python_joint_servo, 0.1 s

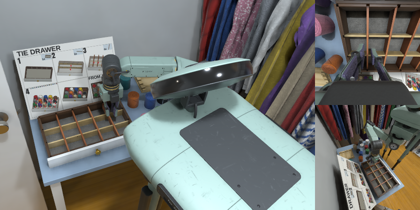R joints 71 108 -69 130 -63 93 75, 556 -4 92, 0 0 -100, 20 98 0, 17. Torso joints 580. Base. Camera -184 469 1056, 49 -50 -72, -61 -78 12
arm.servo_j([1.243, 1.889, -1.212, 2.277, -1.101, 1.624, 1.304])
arm.gripper.move(0.017)
torso.move(0.580)
base.move(0.000, 0.000, 0.000)

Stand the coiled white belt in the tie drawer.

arm.servo_j([1.242, 1.906, -1.179, 2.251, -1.065, 1.649, 1.296])
